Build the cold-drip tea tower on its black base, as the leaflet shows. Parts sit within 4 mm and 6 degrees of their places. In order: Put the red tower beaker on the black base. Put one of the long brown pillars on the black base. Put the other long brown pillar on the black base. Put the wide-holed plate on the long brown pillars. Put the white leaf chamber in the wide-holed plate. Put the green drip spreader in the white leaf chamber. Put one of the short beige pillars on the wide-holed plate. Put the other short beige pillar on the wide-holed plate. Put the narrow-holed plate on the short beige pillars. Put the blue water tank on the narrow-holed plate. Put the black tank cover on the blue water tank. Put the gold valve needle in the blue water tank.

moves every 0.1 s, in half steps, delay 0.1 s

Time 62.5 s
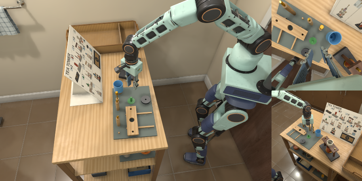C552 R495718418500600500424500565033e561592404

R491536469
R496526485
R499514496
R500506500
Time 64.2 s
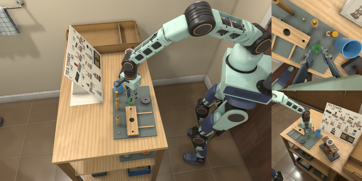C552 R493734412500600500424500565033e555603401

R500500500
R500500500500500500500
hold
hold
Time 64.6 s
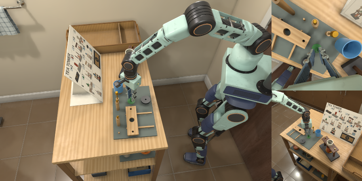C552 R493734412500600500424500565012e555603401

hold
R500500500500500500496
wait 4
R501484502
R502468506
R507450523
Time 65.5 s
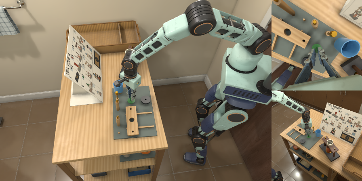C552 R493732413500600500424500565012e556602401

R510438543
R512432563
R513438575
R510444578
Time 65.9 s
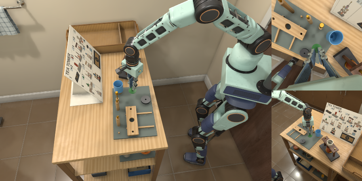C552 R496719423499600500424500565012e560593405

R507446583
R506448586
R504450586
R500452585
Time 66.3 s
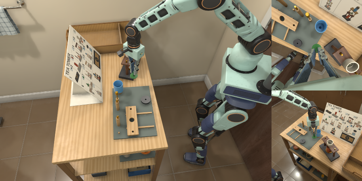C552 R497707441500600500424500565012e564586414

R494454587
R492458588
R488460589
R486464589
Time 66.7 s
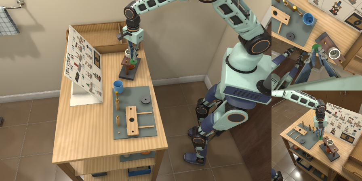C552 R496697460500600500424500565012e564584424

R483470586
R483486571
R485502556
R488514537
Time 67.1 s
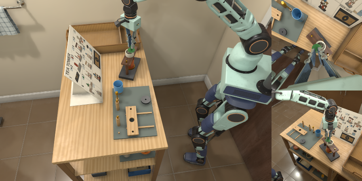C552 R493692478500600499424500565012e562588434

R495520518
R497514505
hold
hold
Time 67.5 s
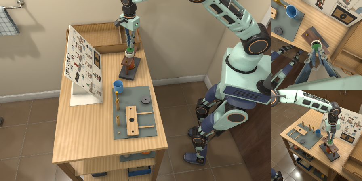C552 R491695481500600500424500565012e559591437

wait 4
R499502498
R497504497
R496506493
R494504493
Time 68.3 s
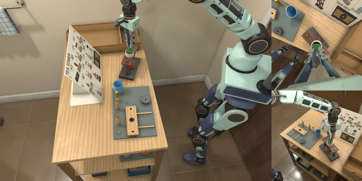C552 R491696481500600500424500565012e559591437

R494506495
R498508499
R500508500
R502508499
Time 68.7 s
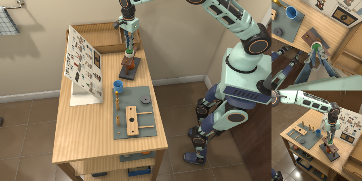C552 R490697480500600500424500565012e559592436

R500510500
R500510500
R500510500
R500510500
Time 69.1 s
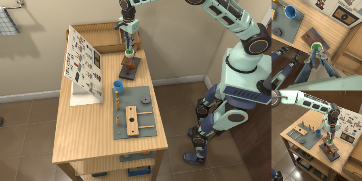C552 R490699480500600500424500565012e558593437

R500510500
R500510500
R500510500
R500510500
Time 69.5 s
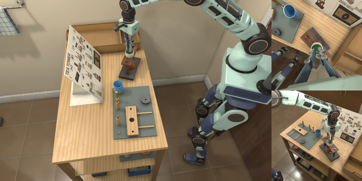C552 R490701480500600500424500565012e557594437

R500508500
R500506500
R500506500
R500506500
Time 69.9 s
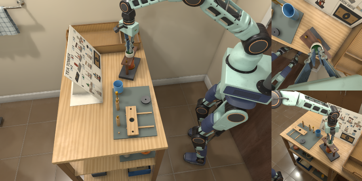C552 R490703480500600500424500565012e557595437

R500506500
R500500500
hold
hold
hold
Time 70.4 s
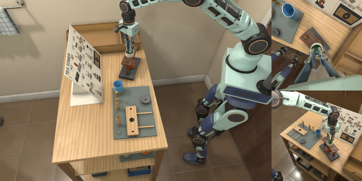C552 R490703480500600500424500565012e557595437

hold
hold
R500500500500500500513
hold
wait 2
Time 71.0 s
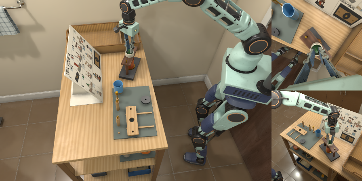C552 R490703480500600500424500565024e557595437

hold
hold
R500484500
R499466496
R497458482
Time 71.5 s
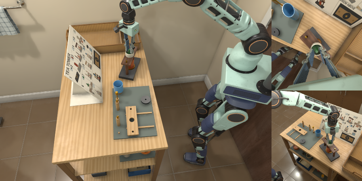C552 R490702480500600500424500565025e557594437

R494464464
R487482435
R482500409500500500512
R481514397
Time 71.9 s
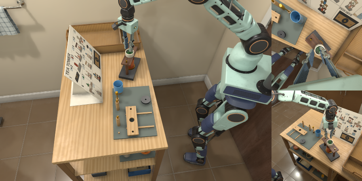C552 R489695472500600500424500565025e559590432

R478520396
R479522398
R478522396
R480522395
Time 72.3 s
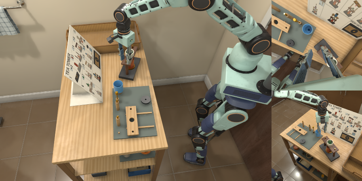C552 R484699449500600500424500565037e559591421

R481522397
R481520397
R480522395
R479522398
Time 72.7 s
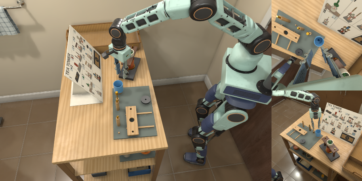C552 R480703427500600500424500565037e558595410

R480522402
R484522415
R486522431
R490520453
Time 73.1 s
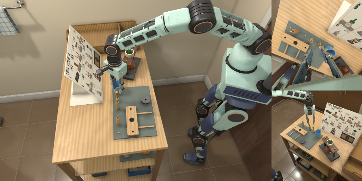C552 R476708405500600500424500565037e556602401

R494516473
R497510488
R499506498
hold
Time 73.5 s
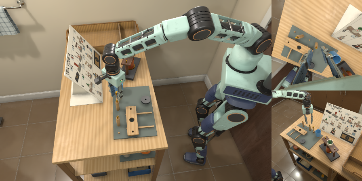C552 R474712398500600500424500565037e555606398

hold
R500500500
hold
R500502500
R502512499
R501524498
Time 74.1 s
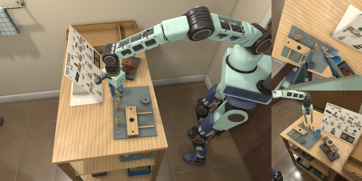C552 R474712398500600500424500565037e555606398

R499542498
R498552499
R500554500
R500544500
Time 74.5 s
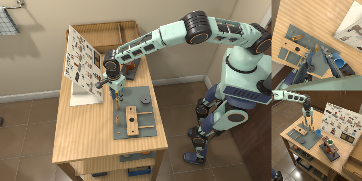C552 R475721398500600500424500565037e553611397

R500534500
R500522500
R500510500
hold
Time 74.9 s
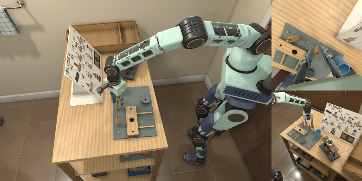C552 R475728398500600500424500565037e551615397

hold
R500500500500500500475
hold
hold
hold
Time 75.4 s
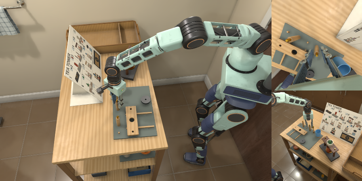C552 R475729398500600500424500565029e551615397

hold
hold
R499500498500500500493
R500500500500500500504
R500500500
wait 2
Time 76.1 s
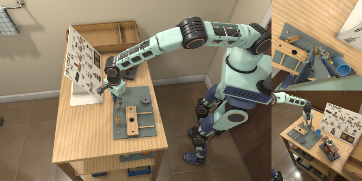C552 R475729398500600500424500565018e551615397

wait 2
R500482500
R502462501
R506440507
R513428517
